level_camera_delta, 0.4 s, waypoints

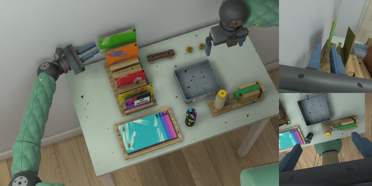R 245 1347 773, 0 100 0, 95 0 30, 110. L -236 1551 893, 86 -1 50, 50 6 -86, 19. Base. Camera 1708, -3 91 41, 100 4 0

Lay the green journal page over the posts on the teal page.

R500500500500500500500 L526499509500500500500 B500501500
